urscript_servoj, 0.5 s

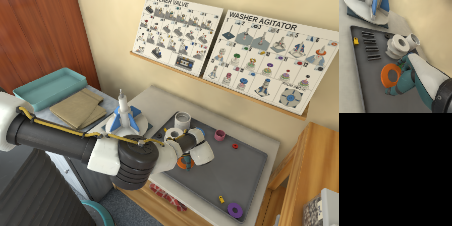R joints -22 70 61 125 -41 -72, 263 -651 62, 0 0 -100, 97 24 0, 54, tips 15 -1 125, 15 93 126, 6 45 67, -10 41 59, -22 41 53. Torso joints 426. Base. Camera -237 -586 820, 73 3 -68, 7 -100 3
servoj([-0.3833, 1.2299, 1.0620, 2.1820, -0.7179, -1.2592])
rq_move(111)
set_thumb([0.015, -0.001, 0.125])
set_index([0.015, 0.093, 0.126])
set_middle([0.006, 0.045, 0.067])
set_ring([-0.010, 0.041, 0.059])
set_little([-0.022, 0.041, 0.053])
set_torso([0.426])
set_base([0.000, 0.000, 0.0000])

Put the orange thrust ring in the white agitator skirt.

servoj([-0.3903, 1.2153, 1.1317, 1.8657, -0.4840, -0.6741])
rq_move(152)
set_thumb([0.015, 0.006, 0.125])
set_index([0.015, 0.087, 0.126])
set_ring([-0.010, 0.041, 0.060])
set_little([-0.021, 0.041, 0.053])
set_base([0.000, 0.000, -0.0002])
